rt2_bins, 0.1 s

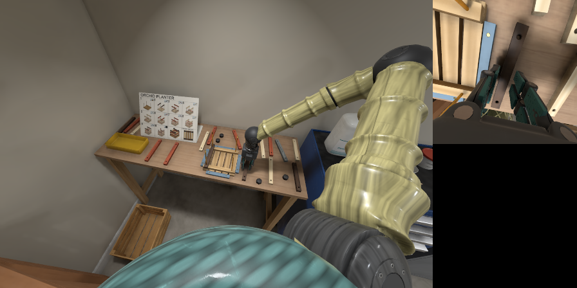R 528 -445 42, 0 0 -100, -68 -73 0, 31. Base. Head -27 46. Camera 122 -38 782, 62 -32 -72, -45 -89 0

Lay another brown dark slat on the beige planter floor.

0 128 128 124 128 128 128 184 128 128 128 128 128
